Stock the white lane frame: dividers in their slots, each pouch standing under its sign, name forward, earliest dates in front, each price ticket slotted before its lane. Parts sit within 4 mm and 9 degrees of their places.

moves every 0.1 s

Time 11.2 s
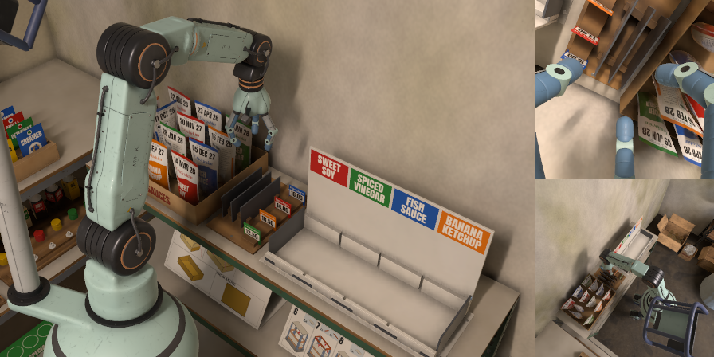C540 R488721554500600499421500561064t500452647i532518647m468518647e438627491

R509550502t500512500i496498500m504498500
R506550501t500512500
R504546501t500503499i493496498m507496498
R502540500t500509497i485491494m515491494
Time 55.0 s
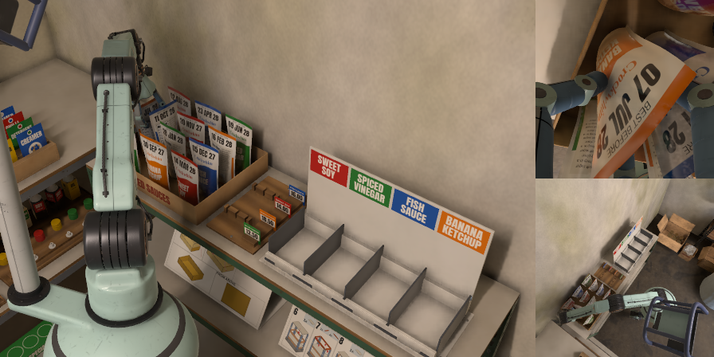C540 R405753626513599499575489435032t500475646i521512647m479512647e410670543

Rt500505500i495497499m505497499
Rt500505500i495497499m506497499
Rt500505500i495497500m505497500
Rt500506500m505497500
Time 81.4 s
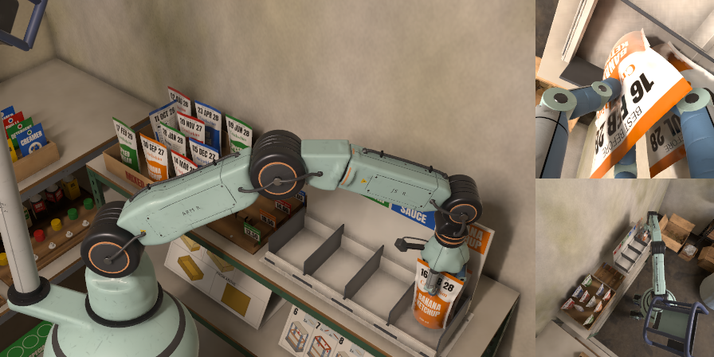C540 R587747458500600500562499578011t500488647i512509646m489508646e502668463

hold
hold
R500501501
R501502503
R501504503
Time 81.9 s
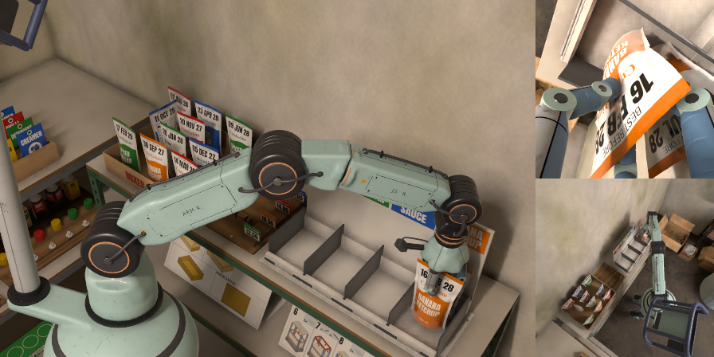C540 R587748458500600500562499578011t500488647i512509646m489508646e502669463

R500506502
R500507501
R500508500
R500507500
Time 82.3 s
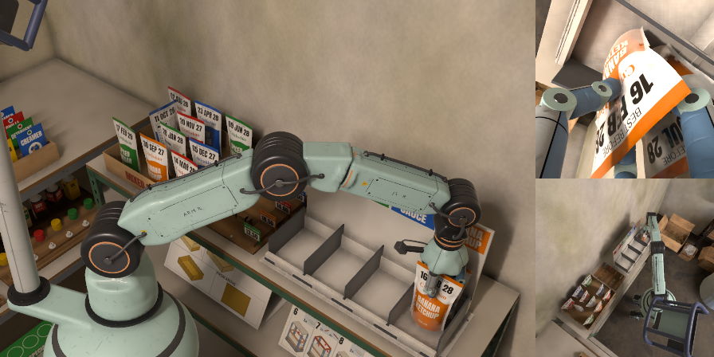C540 R588751459500600500562500578011t500488647i511509646m489508646e503670464

R500505500
R500502500
hold
hold
hold
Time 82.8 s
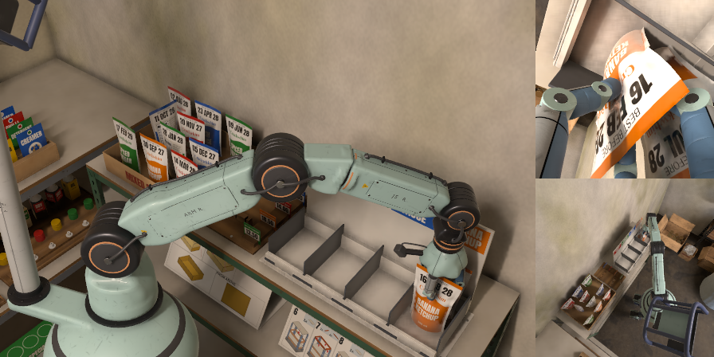C540 R588753459500600500562499578011t500488647i511509646m489508646e503670464

hold
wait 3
R499500500t500504498i497496498m503497498
Rt500492499i507502500m493502500
R500500500t500479500i518508501m482509501
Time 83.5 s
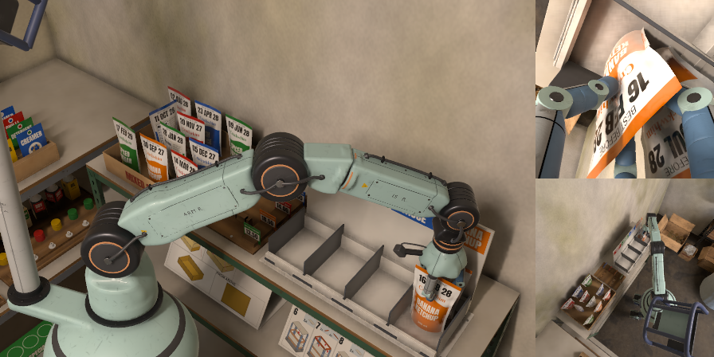C540 R588753459501600500562499578019t500482647i515510646m485509646e503670464

Rt500479500i522511501m478511501
Rt500481500
Ri511506500
Ri504502500
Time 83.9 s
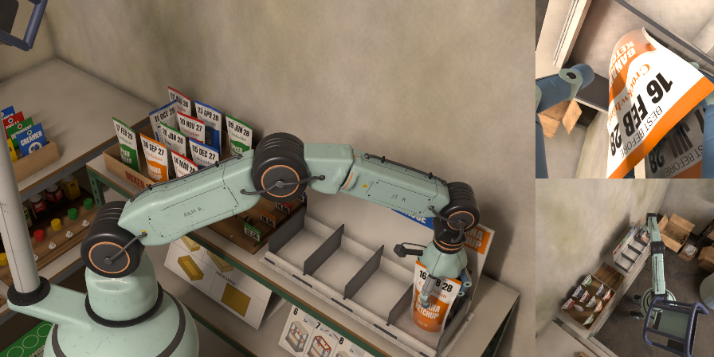C540 R588753459500600500562499578063t500461647i534520647m466519647e503670464

hold
R500496500
R500488500
R500478500
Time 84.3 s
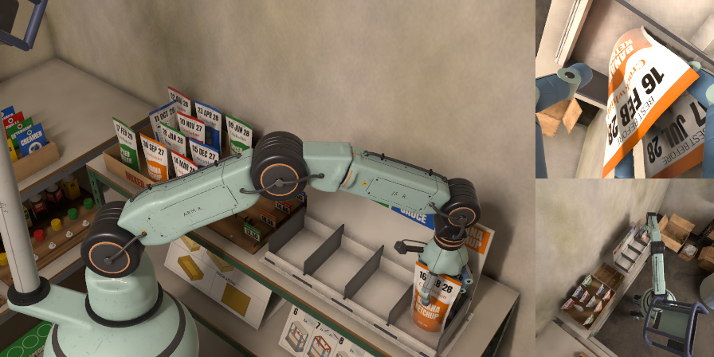C540 R588749459500600500562499578064t500460647i535520647m465520647e503669464

R500468500
R498465502
R492468506
R482477513
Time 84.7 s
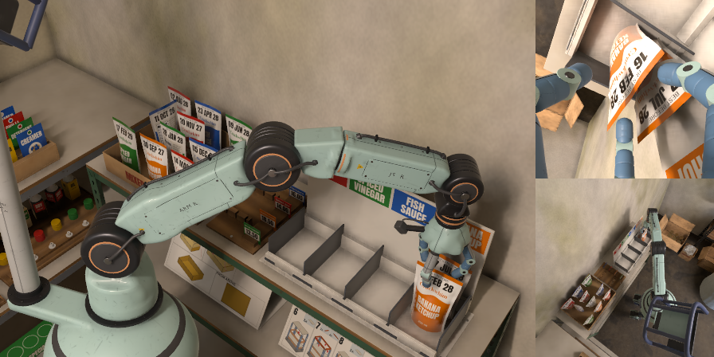C540 R585735461501600500562499578064t500460647i535520647m465520647e500664464

R469486522
R460493529
R456497532
R455500531
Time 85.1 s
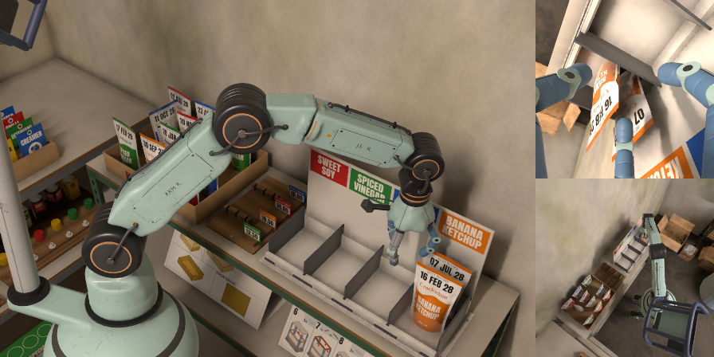C540 R568733473501600500562499578064t500460647i535520647m465520647e486648471

R454500531
R454500532
R455500532501499501500
R455500532
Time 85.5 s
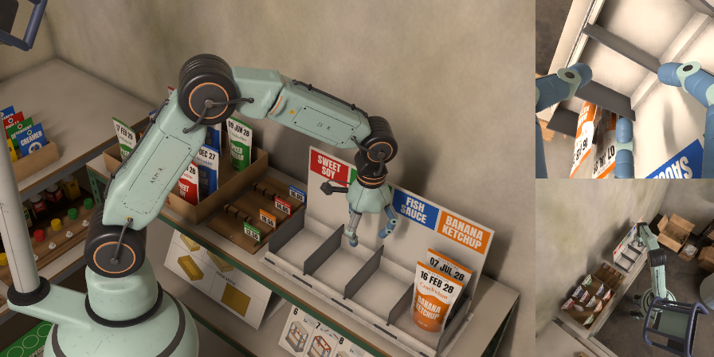C540 R548733487501600501562499579064t500460647i535520647m465520647e470637477

R455500532
R455500531
R456500531
R455500532
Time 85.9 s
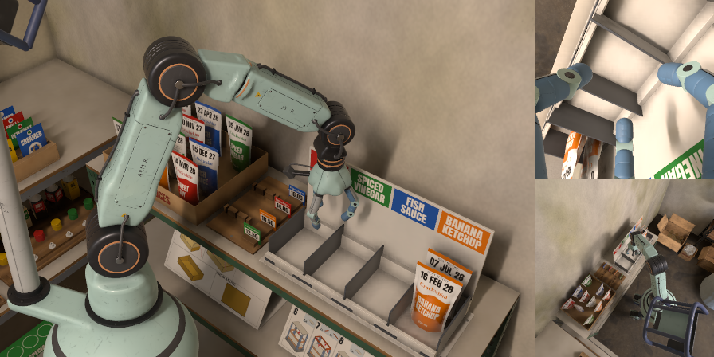C540 R528733502501600501562499579064t500460647i535520647m465520647e456630481

R455500532501499501500
R455500532
R455500531
R456501531
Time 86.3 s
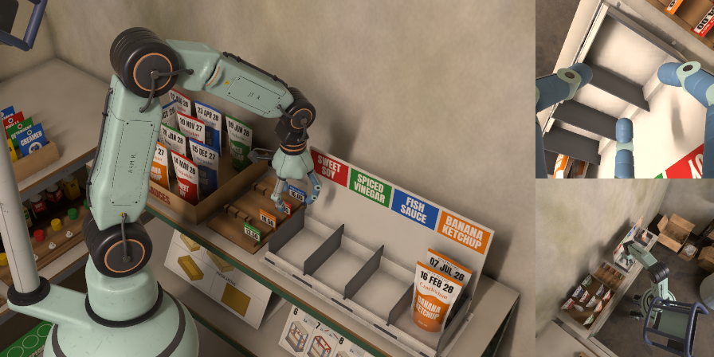C540 R509733516501600502561498579064t500460647i535520647m465520647e443626482

R456501532
R455500532501499500500
R455500532
R455500532
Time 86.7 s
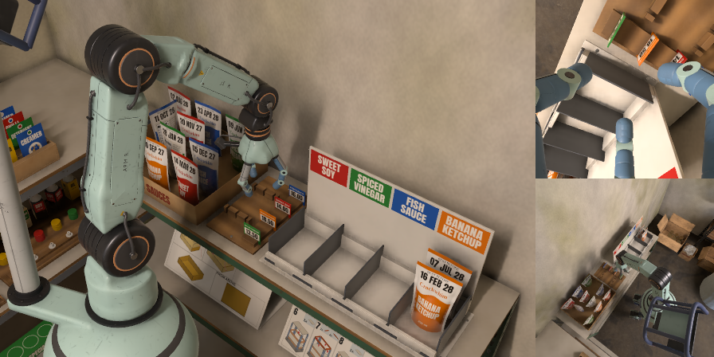C540 R489734530502600502560497580064t500460647i535520647m465520647e434624481

R455500533
R456500532
R456500532501499501500
R455501533
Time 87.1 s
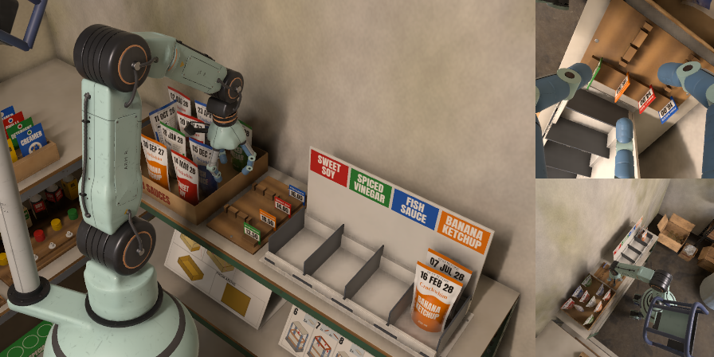C540 R470734544502600502560497580064t500460647i535520647m465520647e430623481

R455501533
R455500533
R455500533
R454501533501499501500
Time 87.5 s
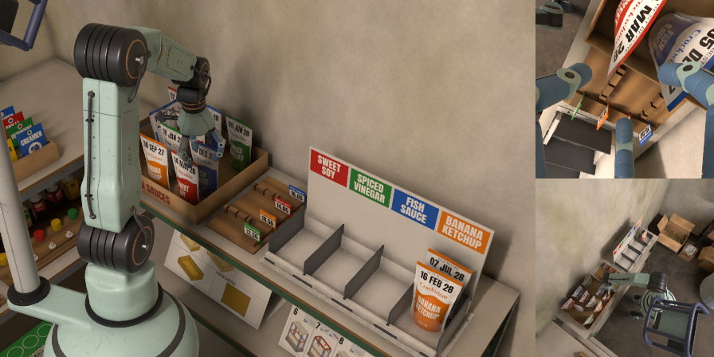C540 R450734558502600503559497580064t500460647i535520647m465520647e428624486

R455501533
R456500533
R455501533
R457501532
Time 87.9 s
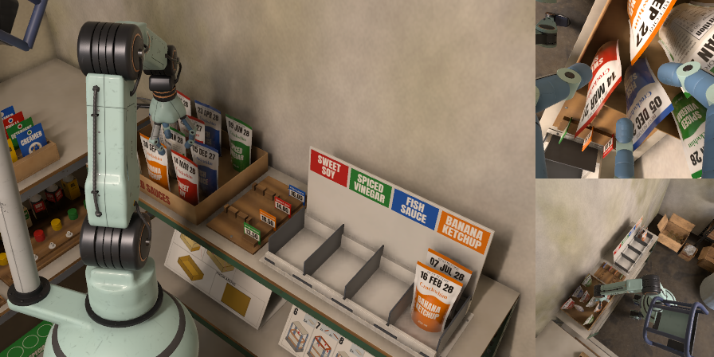C540 R430734572501600503559497581064t500460647i535520647m465520647e426627494

R461501529
R469501523
R479500515
R489500508
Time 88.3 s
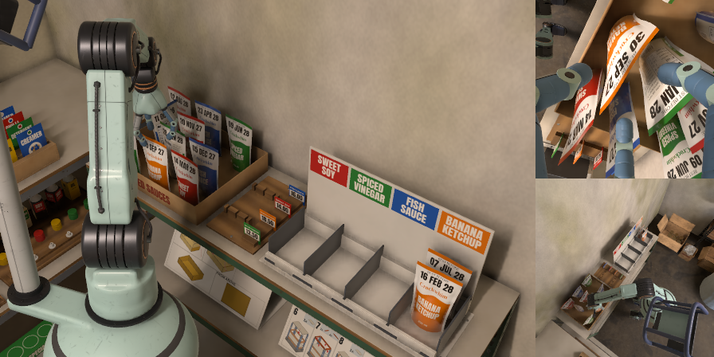C540 R418734581501600503559497581064t500460647i535520647m465520647e423630502

R496500503
R499500501
hold
hold
R500505500t500506500i495497500m505498500
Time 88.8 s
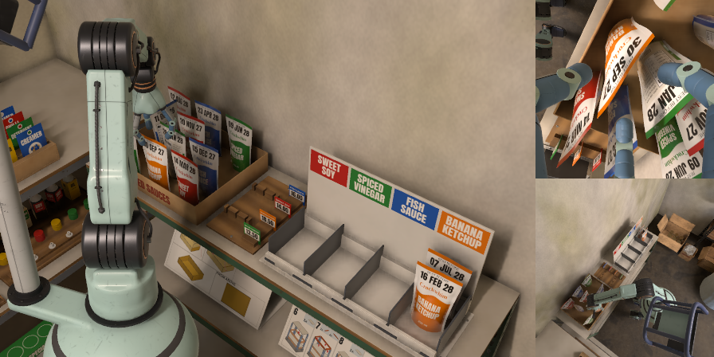C540 R418734581501600504559497581064t500460647i535520647m465520647e422630503

R500511500
R500520501t500506500i495497500m505497500
R500528500t500506500i495497500m505497500
R500531500t500506500i495497500m505497500
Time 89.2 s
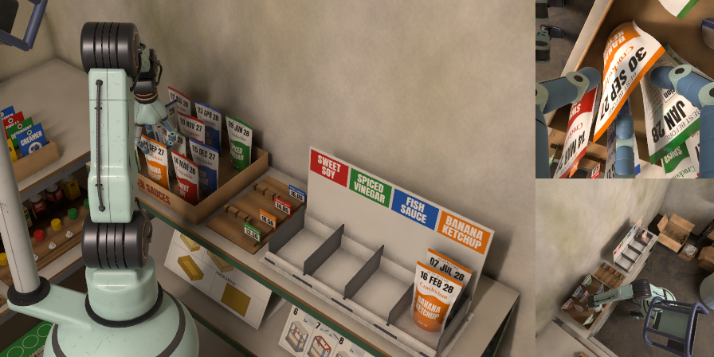C540 R418744582501600503559497581049t500469647i528517647m472516647e422633507

R500529500t500506500i495497500m505497500
R500523500t500506500i495497500m505497500
R500515500t500506500i495497500m505497500
Rt500506500i495497500m505497500
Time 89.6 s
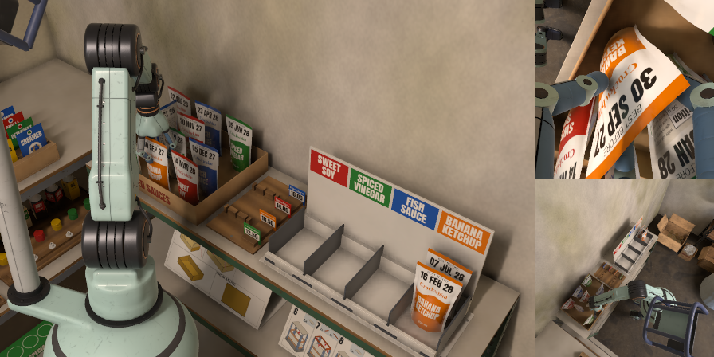C540 R418753582501600504559497581035t500476647i523513647m477513647e422636512

Rt500506500i495497500m505497500
R500500500t500506500i495497500m505497500
Rt500506499i494496499m505497499
Rt500507499i494496499m506497499
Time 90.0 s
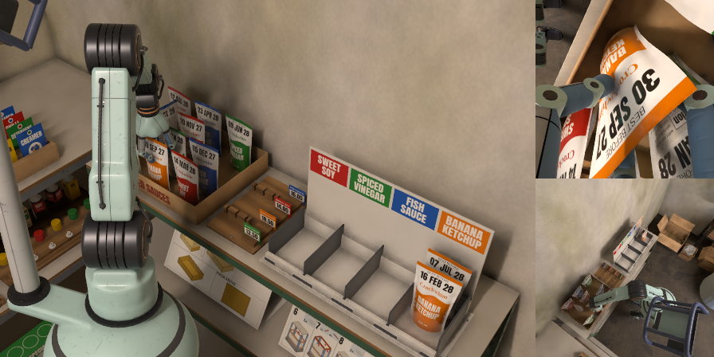C540 R418753582501600504559497581025t500481647i518511647m481511647e422636512

Rt500506499i494496499m506497499
Rt500506499i494496499
Rt500507499i493496499m506496499
Rt500502499i493496499m506496499
Ri497498498m507496499
Rt500505498i494496497m505497497
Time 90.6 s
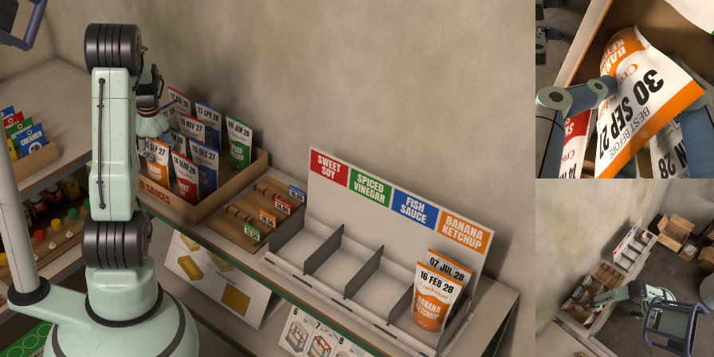C540 R418753582501600504559497581019t500483648i515509649m485509648e422636512

Rt500510497i490494495m509495495
Rt500510496i490494495m508495495
hold
hold
